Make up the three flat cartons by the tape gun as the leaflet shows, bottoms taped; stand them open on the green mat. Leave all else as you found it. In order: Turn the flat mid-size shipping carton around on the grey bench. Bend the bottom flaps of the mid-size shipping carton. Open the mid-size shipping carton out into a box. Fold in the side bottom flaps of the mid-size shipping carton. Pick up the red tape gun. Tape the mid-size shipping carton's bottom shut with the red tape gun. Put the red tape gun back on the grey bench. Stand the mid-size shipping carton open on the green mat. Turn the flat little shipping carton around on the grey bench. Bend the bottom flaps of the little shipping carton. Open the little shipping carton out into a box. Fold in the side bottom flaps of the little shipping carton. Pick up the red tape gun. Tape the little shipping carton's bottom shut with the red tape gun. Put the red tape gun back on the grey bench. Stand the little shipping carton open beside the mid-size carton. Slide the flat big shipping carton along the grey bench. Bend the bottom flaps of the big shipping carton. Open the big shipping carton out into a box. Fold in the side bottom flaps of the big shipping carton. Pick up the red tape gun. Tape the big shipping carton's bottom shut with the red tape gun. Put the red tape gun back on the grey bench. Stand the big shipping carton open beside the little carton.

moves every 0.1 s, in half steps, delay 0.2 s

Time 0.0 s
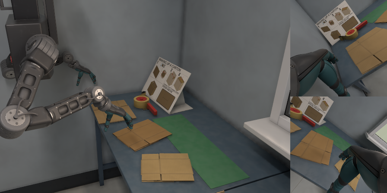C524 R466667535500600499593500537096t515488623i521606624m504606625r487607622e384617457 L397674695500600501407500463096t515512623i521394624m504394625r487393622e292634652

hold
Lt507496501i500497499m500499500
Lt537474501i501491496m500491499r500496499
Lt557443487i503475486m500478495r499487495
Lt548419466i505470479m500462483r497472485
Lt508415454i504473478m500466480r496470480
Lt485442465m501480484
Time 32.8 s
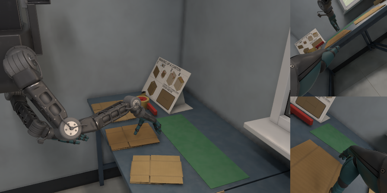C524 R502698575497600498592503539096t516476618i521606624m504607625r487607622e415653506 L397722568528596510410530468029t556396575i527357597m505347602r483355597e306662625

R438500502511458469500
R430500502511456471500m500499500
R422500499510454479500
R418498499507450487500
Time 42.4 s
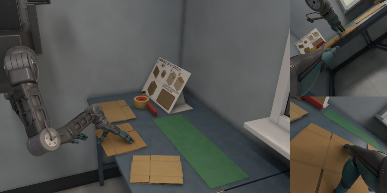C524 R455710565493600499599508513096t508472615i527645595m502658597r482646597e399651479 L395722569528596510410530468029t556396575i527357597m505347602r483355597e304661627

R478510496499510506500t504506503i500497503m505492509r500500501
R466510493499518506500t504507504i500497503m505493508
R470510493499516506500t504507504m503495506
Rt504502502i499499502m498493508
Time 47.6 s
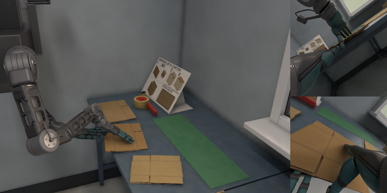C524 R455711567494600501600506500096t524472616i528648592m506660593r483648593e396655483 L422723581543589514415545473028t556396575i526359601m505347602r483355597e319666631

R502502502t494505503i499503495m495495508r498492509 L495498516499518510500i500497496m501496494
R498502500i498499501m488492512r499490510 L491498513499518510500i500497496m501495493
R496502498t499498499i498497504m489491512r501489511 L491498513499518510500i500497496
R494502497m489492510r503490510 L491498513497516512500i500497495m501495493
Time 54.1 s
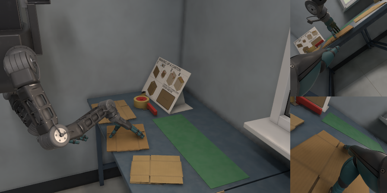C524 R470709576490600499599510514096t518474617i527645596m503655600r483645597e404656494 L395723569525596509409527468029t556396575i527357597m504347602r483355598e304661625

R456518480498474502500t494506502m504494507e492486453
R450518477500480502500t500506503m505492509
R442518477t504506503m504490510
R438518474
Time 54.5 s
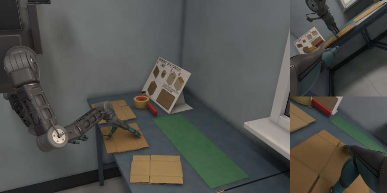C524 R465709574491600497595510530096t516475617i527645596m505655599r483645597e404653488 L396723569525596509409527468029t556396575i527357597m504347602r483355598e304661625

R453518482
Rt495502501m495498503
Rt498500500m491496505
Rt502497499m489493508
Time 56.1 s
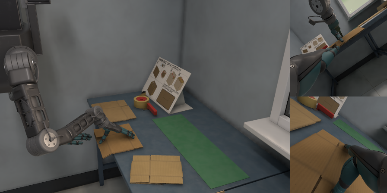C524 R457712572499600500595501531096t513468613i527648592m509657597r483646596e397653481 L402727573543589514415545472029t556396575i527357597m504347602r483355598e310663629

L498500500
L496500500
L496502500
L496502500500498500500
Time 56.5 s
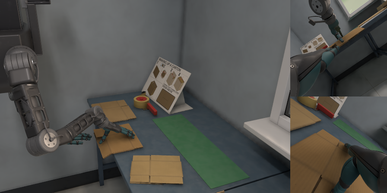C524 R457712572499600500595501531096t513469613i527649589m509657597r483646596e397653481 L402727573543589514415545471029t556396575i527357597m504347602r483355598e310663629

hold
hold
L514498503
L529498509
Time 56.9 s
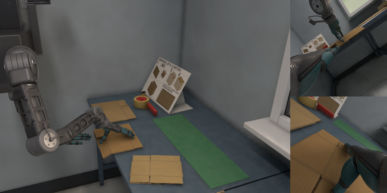C524 R457712572499600500595501531096t513469613i527649589m509657597r483646596e397653481 L402728573543589514416545471029t556396575i527357597m504347602r483355598e310663628

L535496511
L529496511
L525494510
L525492508
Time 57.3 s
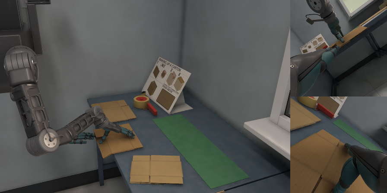C524 R457712572499600500595501531096t513469613i527649589m509657597r483646596e397653481 L408727575543589514416545471029t556396575i527357597m504347602r483355598e312664628

R497528490 L525490508
R501524492 L527490508
R509518495497498506500 L525490510500502500500
R516512497497498508500 L525488512
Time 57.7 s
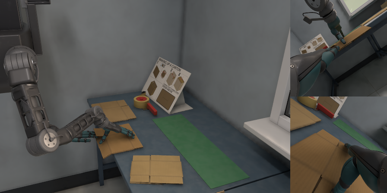C524 R457712572499600500595501532096t513469614i527649589m509657597r483646596e397653481 L413726577543589514416545471028t556396575i527357597m504349604r483355598e314664628

R522508502497498508500 L527490514500502500500m500498498e515504513
R528506504495498508500 L531492515
R533506509495500510500 L535494517500502500500m500497497
R533506509497500510500t497521509i500494507m490498503r501502498 L532496519500502500500m500496496
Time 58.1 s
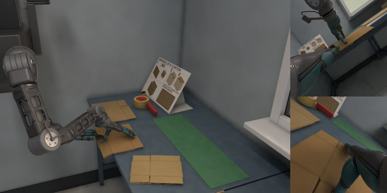C524 R459711572497600499595504531096t509470614i527649589m511655599r482643599e399653483 L417724579543589514415545472028t556396575i527357597m504349604r483355598e317665630

R522508506t494522509m489497504r502504496 L520498518500506502500m499496496
R512508501498498504500t493522508m489495506r503504495 L509498515499510506500
R508506499t493522508m490492508r501501498 L501496514499514508500m498496495
R506506497t493521507m495491510r499499501 L497496516499516510500m497497496
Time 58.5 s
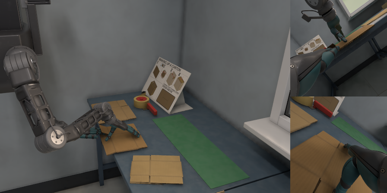C524 R464709575492600498595508530096t507472615i527644596m503656599r483646596e403654487 L423723582543590512414544475029t556396575i527357597m506346602r483355598e319666632

R503506494500500500500t495520507m501489512 L493498515497516510500
R501506494 L489498515497518512500m496498497
R499504494 L489500515497518512500m496498496r499501501
R498502496 L491500515497516510500m496498497
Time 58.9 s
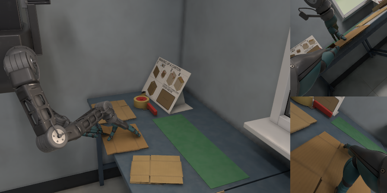C524 R465708575491600497595509530096t501480617i527643596m498653603r483646596e404654488 L422722585537593507409538485031t556396575i527356596m506345600r483354596e317665639

R498492496500498502500e507492493 L493504511497512508500m497501500
R498478496e509490489 L495508510497508508500m497501500
R493460487506500499500m509506493r500499501e498486472 L495510506m497501501r499503503
R488448475515504493500m511506493 L498512504i500502503r499504504
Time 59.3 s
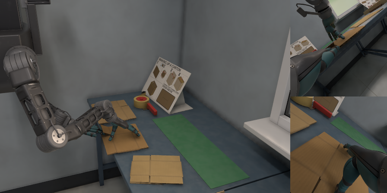C524 R465706574491600497595510531096t499491621i527643596m499647609r483646596e404653487 L420722587533594502406533495032t556396575i527355595m504344598r482353595e316664646

R478446458527510486500m505507492 Lr499504505
R476458456527514484500m498502497 Lr499503504
R486480475517508489500m496501499 Li500504504m498503503r500504505
Li500504504m499503504r500505506
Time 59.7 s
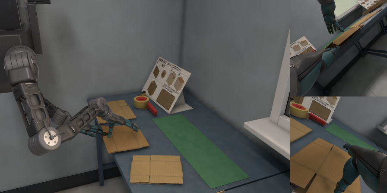C524 R462696568498599510596499526096t499495622i527643596m508653602r483645597e400649477 L420722587533594501406533496032t556396575i527355595m503343597r482353595e316664647

R502500504 Lr500506507
Lm499503505r500506507
L500500500500500500500i500503504m500505506
R500500500 Lr500506507
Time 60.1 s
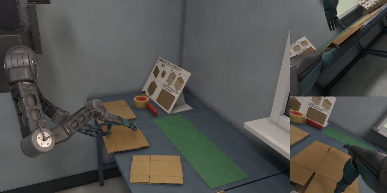C524 R461694567502599515597495524096t499495622i527643596m505654601r483645597e396647471 L420722587533594501406533496031t556396575i527356596m503344598r482354596e316664647

Lm500503504
Li500500499m500504504
Li500500499m500503503
Li500499499m501505504
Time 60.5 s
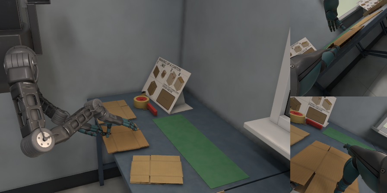C524 R461694567502599515597495524096t499495622i527643596m505654601r483645597e396647471 L421721587535594501406535497029t556396575i527358599m503346602r482357599e316664647

R498498496502502498500 L494512499499500508500i500498499m501503503r500503503
R495494490506504497500 L490520499499498512500i500499499
R486490479509514487500 L490522499499498512500r500503502
R477486470510528475500 Li499504504r500503503
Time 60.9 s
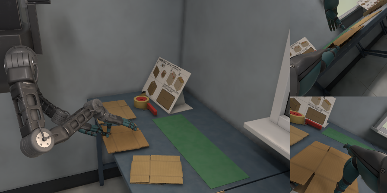C524 R461693566503599516597493523096t499495622i527643596m505654602r483645597e396647471 L421721587534594501406534497030t556396575i527356597m504346601r482355598e316664647

R465498467505532464500 L492518501499500510500i500501500m501506507r500505504
R459516466494526459500 Li500504504r500505505
R449536461485508465500 Li500501500m501507508
R440552451478488474500e455470460 Li500504504r500503504
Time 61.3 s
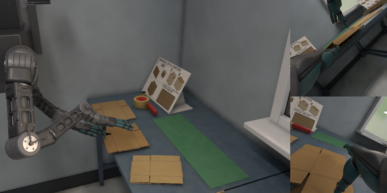C524 R457692560525595518596473505096t499495622i527643596m505654602r483645597e383648468 L420722587533594501406533496031t556396575i527356597m504345599r482355596e316664647

R435562438479472484500e482440434 Li500500499m501508508
R434564434487464493500 Li500501499m501508509r499505506
R434564430496460500500 Li500504503m501508509
R434560428500458504500 L492518501i500501498m501509509
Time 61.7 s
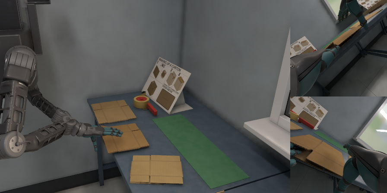C524 R445702549540591509589459520096t499495622i527643596m505654602r483645597e373643460 L420722587533594501406533496031t556396575i527356597m504345600r483354596e316664647

R436558424502456502500e519418447 Li500500497m501509510
R436556426502454500500e523430462 Lm501509510
R453540446502466500500 Li501497495m501510511r500506506
R478518476 Li500498499r500506507
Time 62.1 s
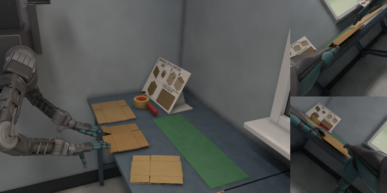C524 R431715534535591521578459547096t499495622i527643596m505654602r483645597e374625447 L420722587533594501406533496031t556396575i527356594m504345599r482354596e316664647

Lm502511512r500507507
Li500500502m502512512
Li500502504r499507507
R500514500500500498500 L492520501i500503504m501512512
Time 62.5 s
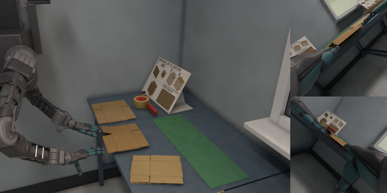C524 R427719529533591525572459555096t499495622i527643596m505654602r483645597e377619444 L420722587533594502406533496032t556396575i527354593m504345600r483354596e316664647

R500536498502498496500 L492524501m501512513r500507507
R500550498505498494500 L492526501m502513513
R502550498507500493500 L492528501r500507508
R510538501505500494500 L492528501i500502502
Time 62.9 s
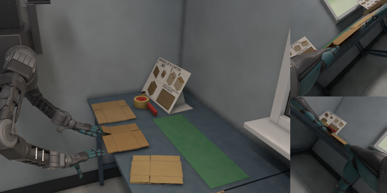C524 R427724529534590526571457555096t499495622i527643596m505654602r483645597e375622445 L421722587534594502406534496031t556396575i527355595m504345600r482354596e316664647

R522524506 Li500502503m502514514
R531510509 L492526501m501515515r499509509
R535502511 L490526501i499503504
R533496509500500500500 Lm501516515r499509509
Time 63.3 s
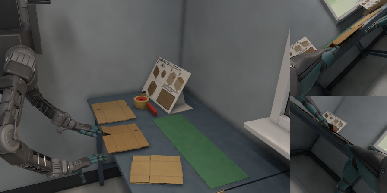C524 R431731530537588529570453554096t499495622i527643596m505654602r483645597e374630450 L421722587535594502406535496031t556396575i527355595m504345599r483354596e316664646

R528490506 Lm502516516r499509509
R516482501 Lm502517516
R510476499 Lr500509509
R510472499m498501499 Li500503504m502517516r500509510
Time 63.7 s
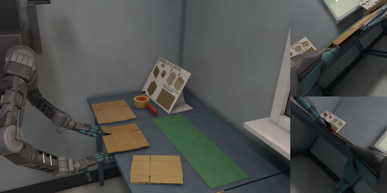C524 R437730532537588529570453554096t499495622i527643596m505653602r483645597e376632451 L421722587536593502407536496031t556396575i527355595m504345600r482355597e316664646

R512470501m496505495
R516466501m494507492 Li500502503m502518517
R522460502i499499501m492510487 Li500503504r500508509
R523456508i498499502m494504494 Li500504505r500508508
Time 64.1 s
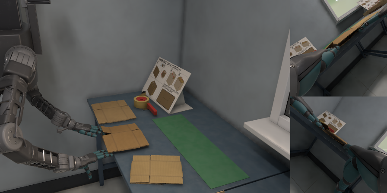C524 R438725531537589529570454555096t499495622i527642598m506649608r483645597e377628449 L421722587535593502407535496031t556396575i527355596m504345600r482354597e316664646

R517456514i496499502m499504494 Li500504504m502518517r500508509
R512458523i496501500m505505494 Lm503519517r500509509
R509462531i496507493m510505494 Li500504504r500508508
R504474526i499510489m512504494 Li500503502r500508508
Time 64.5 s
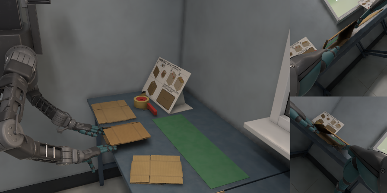C524 R442716534537589528570453555096t499495622i525635605m499653602r483645597e379624447 L421722587535593502407535496030t556396575i527356597m503346601r482355597e316664646

R499488514i503510489m511503494 Lr500508507
Ri508509489m504504494 Li500502501
Ri512508489m496502498 Li500502500
Ri511507489m493500501 Li500501499m504518516
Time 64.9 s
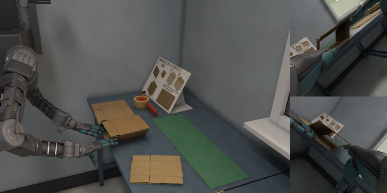C524 R444712538537588528570453554096t499495622i524642599m512657597r483645597e379624447 L422722588536593502407536495029t556396575i527357598m504347602r482356598e316664646

Ri510505492m494498503 Li501500498r501508508
Ri504502497m497498503 Li501500499
Ri498498503m499497504 Li501499497
R498498502500496500500i492495507 Li500501501
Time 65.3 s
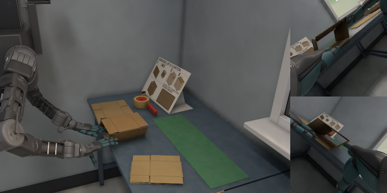C524 R444712538537588529570453554096t499495622i533647591m505657598r483645597e379624447 L422722588536593502407536495030t556396575i527356595m504346601r482356598e316664646

R513496511500488500500i489494507m499499501 Li499500501
R526494522500482500500i491494506m499499501 Li499499501m504519517
R517490534500486500500i497498501m500499501 Li499500502
R498488542500492500500i507503497 Li500501502m504520517
